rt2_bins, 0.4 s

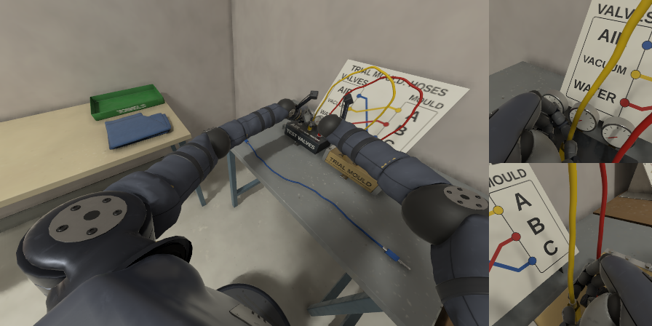R 768 -7 103, 70 8 -70, 12 -99 0, 2, tips 18 34 107, 18 58 108, 6 43 74, -10 41 66, -21 39 59. L 833 167 91, 35 -61 -71, -90 -42 -8, 0, tips 18 -37 105, 19 -53 107, 7 -45 63, -10 -43 56, -22 -41 51. Base. Camera 114 46 507, 57 40 -72, 58 -81 0

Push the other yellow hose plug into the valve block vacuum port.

0 128 129 116 128 128 128 255 130 142 118 131 116 119 128 128 125 128 128 125 129 128 126 128 128 128 128 128 128 254 128 128 128 128 128 128 128 128 128 128 128 128 128 128 128 128 128 128
